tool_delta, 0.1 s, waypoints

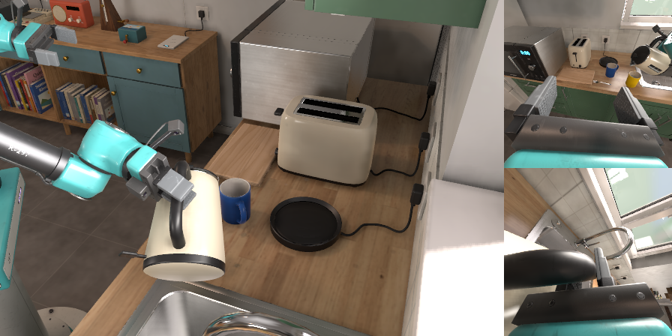R -129 500 596, 82 22 -53, 0 -92 -39, 23. L -499 417 1095, 98 16 -14, -17 20 -96, 94. Camera 787, -1 60 80, 100 1 0

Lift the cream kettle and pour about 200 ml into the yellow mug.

R556495518502507497477 L500500500
